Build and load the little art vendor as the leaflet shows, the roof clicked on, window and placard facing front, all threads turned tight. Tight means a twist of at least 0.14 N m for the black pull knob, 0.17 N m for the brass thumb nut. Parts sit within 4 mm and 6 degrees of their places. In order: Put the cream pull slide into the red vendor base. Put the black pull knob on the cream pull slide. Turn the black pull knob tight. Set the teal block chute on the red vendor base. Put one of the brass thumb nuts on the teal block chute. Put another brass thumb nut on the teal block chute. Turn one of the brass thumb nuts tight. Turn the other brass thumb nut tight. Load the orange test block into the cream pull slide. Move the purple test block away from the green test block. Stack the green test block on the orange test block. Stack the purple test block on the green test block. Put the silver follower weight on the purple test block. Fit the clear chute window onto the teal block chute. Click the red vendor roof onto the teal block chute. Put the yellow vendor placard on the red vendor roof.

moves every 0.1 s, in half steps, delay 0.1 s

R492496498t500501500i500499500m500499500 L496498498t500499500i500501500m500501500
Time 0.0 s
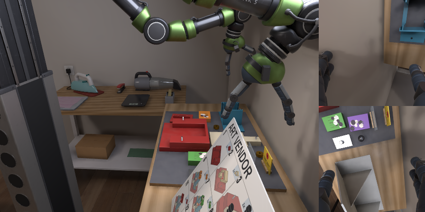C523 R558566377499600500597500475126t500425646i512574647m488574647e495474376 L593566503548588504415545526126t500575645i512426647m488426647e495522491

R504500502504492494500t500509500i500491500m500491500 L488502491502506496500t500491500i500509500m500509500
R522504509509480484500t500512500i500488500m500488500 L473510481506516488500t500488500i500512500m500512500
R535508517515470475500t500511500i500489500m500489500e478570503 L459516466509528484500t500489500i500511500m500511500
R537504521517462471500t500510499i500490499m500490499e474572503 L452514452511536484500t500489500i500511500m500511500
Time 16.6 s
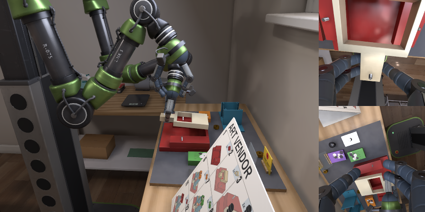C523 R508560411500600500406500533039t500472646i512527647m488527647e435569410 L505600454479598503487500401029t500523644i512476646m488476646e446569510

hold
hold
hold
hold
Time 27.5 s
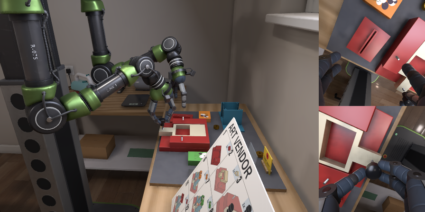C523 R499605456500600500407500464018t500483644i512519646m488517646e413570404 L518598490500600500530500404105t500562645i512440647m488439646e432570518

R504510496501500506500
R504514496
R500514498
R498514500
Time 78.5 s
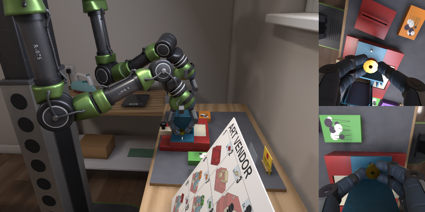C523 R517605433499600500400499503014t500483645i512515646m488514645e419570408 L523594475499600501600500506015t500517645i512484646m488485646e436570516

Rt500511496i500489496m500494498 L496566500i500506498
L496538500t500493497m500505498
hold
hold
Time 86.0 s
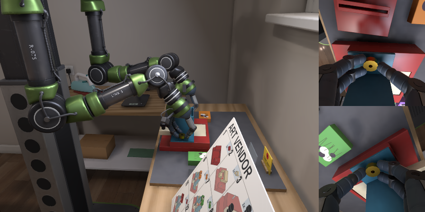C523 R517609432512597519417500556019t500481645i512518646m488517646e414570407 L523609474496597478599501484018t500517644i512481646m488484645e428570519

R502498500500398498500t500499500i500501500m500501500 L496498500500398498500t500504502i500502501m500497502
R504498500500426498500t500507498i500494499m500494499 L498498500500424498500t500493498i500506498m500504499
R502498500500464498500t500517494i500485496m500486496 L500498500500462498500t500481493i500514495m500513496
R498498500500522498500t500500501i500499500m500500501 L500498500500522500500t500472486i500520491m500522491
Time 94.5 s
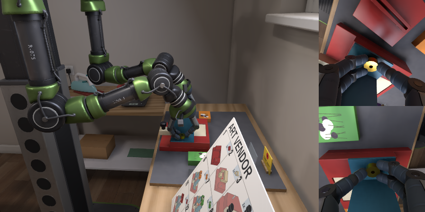C523 R517609432504597522403499524014t500484643i512516645m488514645e413570407 L523609475503597478598501519013t500516643i512485645m488487645e427570520

R494498499498578498500t500505499i500496499m500497499 L502496500498576496500t500495499i500504499m500504499
R496498498498534498500t500500499i500501500m500501500 L500496500498532496500t500501500i500499500m500499500
R498498498498474500500t500499500i500503500m500503500 L498498500498474498500t500502500i500498500m500498500
R500498498500428500500t500499500i500503500 L496498500500430500500t500503499i500498499m500498499
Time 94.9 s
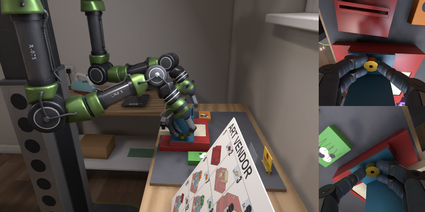C523 R516609432514597518420500560017t500482644i512516646m488515646e414570407 L523609475495597478598500479016t500517644i512484646m488485646e428570519

R502498498500400500500t500499500 L494500499500402500500
R504498500500396498500t500496502i500499501m500501501 L496498500500396498500t500499501i500501500m500502500
R504498500500424498500t500507498i500494498m500494498 L498498502500422498500t500488497i500510498m500511497
R502498500500464498500t500517493i500486495m500486495 L500498500500462498500t500478491i500518494m500519493
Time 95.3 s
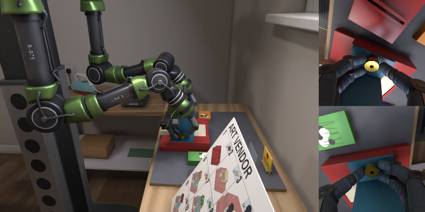C523 R517609432501598522400499509022t500479645i512518646m488517646e415570408 L523609475507597479594500533020t500520644i512483645m488484646e427570521

R498498500500524498500t500527487i500480491m500479491 L500498500500524500500t500478490i500517493m500519492
R494498499500572500500t500521490i500484493m500481492 L500498500500572500500t500485494i500512496m500514495
R492498499500602500500t500514494i500488496m500484494 L502498500500604500500t500487496i500511497m500512496
R494496499500608498500t500516494i500488496m500484494 L502498500498608498500t500488496i500510497m500511496
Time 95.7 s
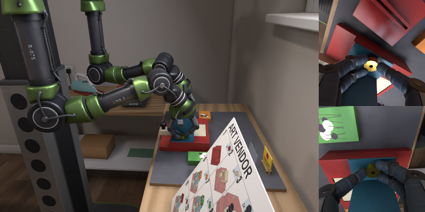C523 R517609432503598522401500516014t500484643i512514644m488515645e414570407 L523609475505597478596501527013t500516643i512486645m488487645e427570521

R496496500500580498500t500518492i500487495m500483493 L502498500498578498500t500486495i500511496m500512495
Rt500519492 L502498500
Rt500514495i500491497m500487495 Lt500488495i500510496m500511496
Rt500510496i500494498m500489496 Lt500490496i500509497m500510496
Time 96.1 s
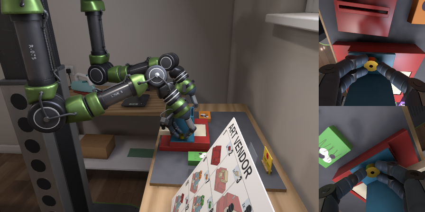C523 R516609432514597518421500561014t500483643i512514645m488515645e414570407 L523609475494597478597500478014t500516643i512486645m488486646e429570519

Rt500509497m500490496 Lt500491497i500508497m500509497
Rt500507498i500495499m500492498 Lt500494498i500506498m500507498
R498498500498498500500t500503499i500498499m500497499 Lt500498499i500502499m500502499
R498498500498490500500t500499500i500501500m500501500 L498500500500490500500t500501500i500499500m500499500
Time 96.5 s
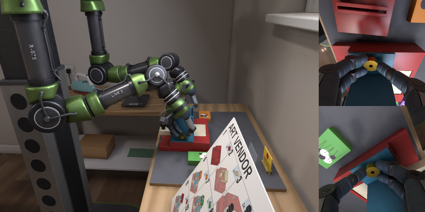C523 R516609432514597518422500562016t500483644i512515645m488516646e414570407 L523609475494597478597500477015t500517644i512485646m488486646e429570519

R500498500500460500500t500498500i500502500m500502500 L496500502500460500500t500502500i500498500m500498500
R500498500500426500500t500497500i500502500m500502500 L494500501502426500500t500503500i500497500m500498500
R502498500500402500500 L494500501502400500500t500503500m500498500
R502498500500398498500t500497501i500502501 L494498501500396498500t500503502i500499501m500501500
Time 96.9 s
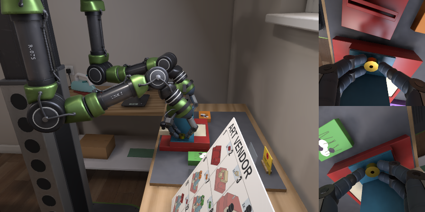C523 R517609432508598520408499538021t500480644i512517646m488518646e413570407 L523609475500597477600501503020t500520644i512482646m488483646e427570520

R504498498502424498500t500509498i500493499m500492498 L498496502500424496500t500491498i500507498m500508497
R502498498502464498500t500520493i500485495m500483494 L500496500500464498500t500480493i500516495m500517494
R498498500500522498500t500527487i500479491m500478490 L502498500500524500500t500474487i500521491m500522490
R494498499500572500500t500520490i500483492m500481492 L502498500500572500500t500480490i500515494m500520492
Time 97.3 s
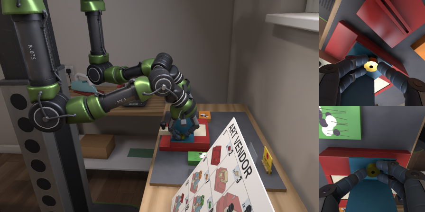C523 R517609432500597523400500500014t500484643i512515646m488515646e415570408 L523609475509597479591500542014t500517644i512486645m488485646e427570521

R492498501500602500500t500517492i500484494m500482493 L502498500500602500500t500486494i500511496m500516494
R494498501500608498500t500512495i500489496m500487495 L502496498498606498500t500492497i500506498m500510497
R496498502498578498500t500505499i500497499m500496499 L502496500498576498500t500497499i500502499m500503499
R498498500498534498500t500501500i500501500m500501500 L500498500498532498500t500500499i500499500m500499500
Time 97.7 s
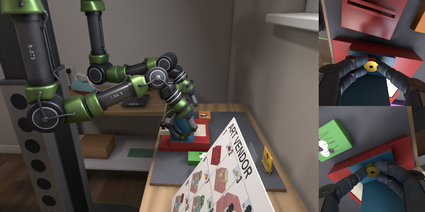C523 R516609432513597519418500557014t500483643i512514645m488514646e414570406 L523609475495597478598501483015t500517643i512486645m488484646e428570519

R500498500500474500500t500499500i500503500m500503500 L498498500500474498500t500501500i500498500m500498500
R500500500500430500500t500498500i500503500m500503500 L496498500500428500500t500502500i500497500m500498500
R502500500500402500500 L494498501500400500500t500502500i500498500m500498499
R502498500500398498500t500501501i500499501m500498500 L494498501500396498500t500504502i500497501m500501500
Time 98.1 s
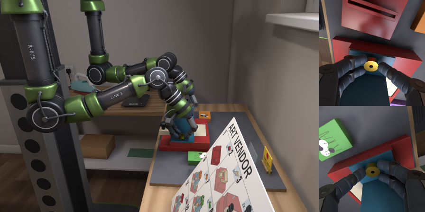C523 R517609432506598521405499531020t500480644i512518645m488518646e413570407 L523609475502597477599501512020t500520644i512483645m488482646e427570520

R502498500500424498500t500511497i500491498m500490497 L496498502500424498500t500492498i500506499m500509497
R500498500500464498500t500521491i500483494m500482493 L498498500500464498500t500481493i500515495m500517494
R498498500500522500500t500522489i500481492m500482492 L502500500500524500500t500474487i500521492m500522491
R496498500500572500500t500515493i500487495m500487495 L502500500500572500500t500477489i500517493
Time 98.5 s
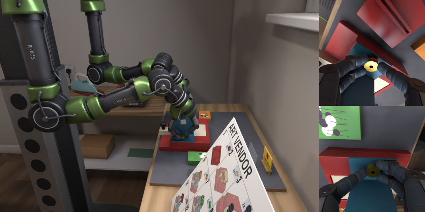C523 R517609432500597522400500500014t500484643i512515646m488515645e415570408 L523609475509597479591500542015t500517643i512486645m488484646e427570521

R494498499500602500500t500512495i500489496m500489496 L502498498500602500500t500479491i500515494m500520492
R494496501500608498500t500509496i500492497m500492497 L504498498500606498500t500486495i500510497m500514495
R496496502500578498500t500504499i500497499m500497499 L502498498498576498500t500495498i500503499m500505499
R498496500498534498500t500501500i500501500m500501500 L500498498498532498500t500500499i500499500m500499500
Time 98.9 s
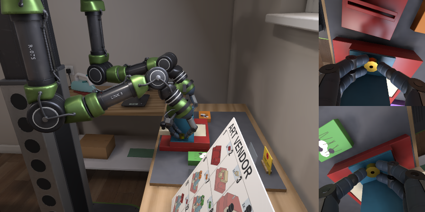C523 R516609432512597519418500557015t500483644i512515645m488514645e414570407 L523609475495597478598501483015t500517643i512486645m488484646e428570519

R500498500498474500500t500499500i500502500m500503500 L498498500500474498500t500502500i500498500m500498500
R500498500500428500500t500498500i500503500m500503500 L496500500500428500500t500502500m500498500
R500498500500402500500 L494500499500402500500
R502498498500398498500t500497501i500502501m500503501 L494498499500396498500t500500502i500497501
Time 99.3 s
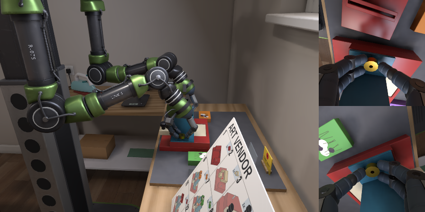C523 R517609432508598520408499538020t500481644i512518646m488517645e413570407 L523609475500597477600501503020t500519643i512484645m488482646e427570520

R504498498500424498500t500508498i500493499m500494499 L496498502502424498500t500502502
R502498500500464498500t500519493i500485495m500485495 L498498502500464498500t500494499i500505499m500507498
R498498500500522498500t500526487i500479491m500479491 L500500500500522500500t500483492i500515494m500516494
R494498501500572500500t500522489m500482492 L502498500500572500500t500474487i500522491m500522491
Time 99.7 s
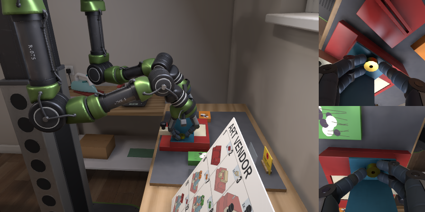C523 R517609432500598522400500500015t500484643i512516646m488516645e415570408 L523609475509597479591500542018t500519644i512484646m488484646e427570521

R492498501500604500500t500519491i500482493m500483493 L502498500500602500500t500479490i500518493m500518493
R492498501500608498500t500514495i500487496m500488496 L502496500498608498500t500485494i500513496m500512496
R494498501500578498500t500505498i500496499m500496499 L502496500498576498500t500495499i500503499m500504499
R496498502500534498500t500500499i500501500m500501500 L500496500498532498500t500501500i500498500m500499500
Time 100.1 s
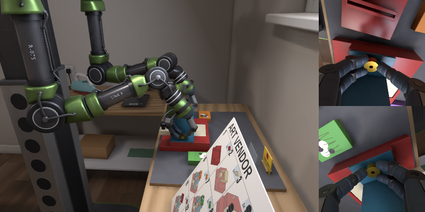C523 R517609432511598519415500553015t500483643i512515646m488515645e413570407 L523609475496597478599501487014t500517643i512486645m488486645e428570520

R500498500500474500500t500499500i500503500m500503500 L498498502500474498500t500503500i500497500m500498500
R502498500500428500500t500499500i500503500m500503500 L496498502500428500500i500497500m500497500
R502498500500402500500 L494498501500400500500
R502498500500398498500t500496502i500502501m500503501 L494498499500396498500t500504502i500498501m500499501
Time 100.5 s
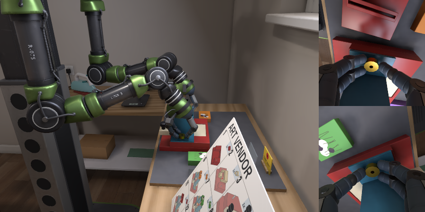C523 R517609432506598521405499531020t500481644i512518646m488518645e413570407 L523609475501597477599501512021t500520644i512482646m488482646e427570520

R502498500500424498500t500507498i500493498m500494498 L498498500500424496500t500493498i500506498m500507498
R502498500500464498500t500518493i500484495m500485495 L500498500500464498500t500482493i500515495m500516494
R498500500500522498500t500526487i500478491m500479492 L502498500500524500500t500473487i500521491m500522490
R494498499500572500500m500482493 L502498500500572500500t500480491i500515494m500518492
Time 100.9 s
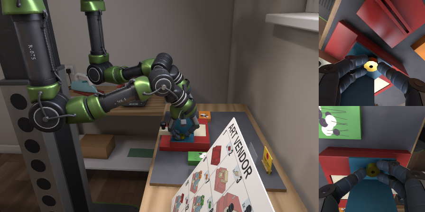C523 R517609432500597522400500500016t500483643i512516645m488515645e415570408 L523609475509597479591500542014t500517643i512486644m488485645e427570521

R492498499500604500500t500521490i500481492 L502498500500602500500t500486495i500511496m500514495
R494498499500608498500t500516493i500487495m500487495 L502498500498606498500t500491497i500508498m500510497
R496498502498578498500t500506498i500496499m500496499 L502498500498576498500t500497499i500503499m500503499
R498498502498532498500t500499500i500502500m500501500 L500498500498532498500t500500499i500499500m500499500
